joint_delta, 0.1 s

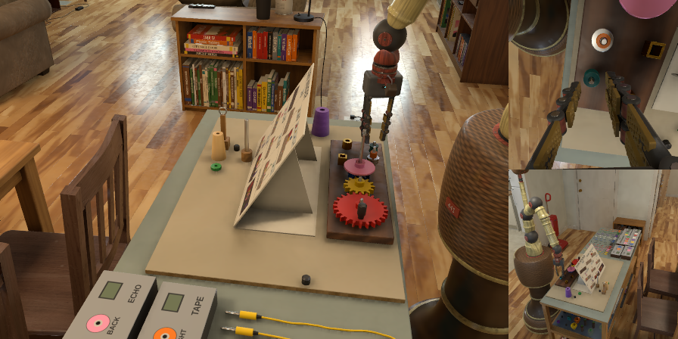R joints 40 -1 42 115 0 23 57, 322 -243 104, 0 0 -100, 99 -12 0, 36. Torso joints 252. Base. Camera 886 885 751, -16 -83 -53, -98 19 0

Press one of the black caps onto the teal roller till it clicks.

R519516467458500559442500 B500500500
